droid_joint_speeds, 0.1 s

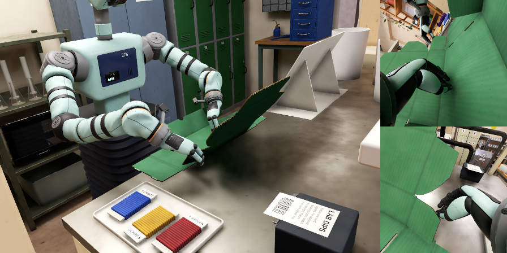R joints 55 34 -19 66 78 -70 48, 673 -179 48, 1 55 -83, 100 -2 1, 6, tips 13 31 105, 18 49 105, 4 49 105. L joints 56 31 -43 91 64 -66 13, 583 30 18, 31 -1 -95, -53 83 -18, 7, tips 13 -30 105, 18 -50 106, 3 -49 105. Torso joints 266. Base. Camera 1175 -693 456, -65 65 -39, 73 68 -9

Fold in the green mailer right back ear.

[-0.20, 0.20, -0.08, 0.67, -0.09, -0.30, 0.55, 0.91, 0.000, 0.000, 0.000, 0.000, 0.000, 0.000, 0.000, 0.000, 0.000, 0.00, -0.01, 0.00, 0.00, 0.00, 0.00, 0.01, 0.78, -0.006, -0.003, -0.014, 0.000, 0.000, 0.000, 0.000, 0.000, 0.000, 0.000, 0.000, 0.000, 0.00]
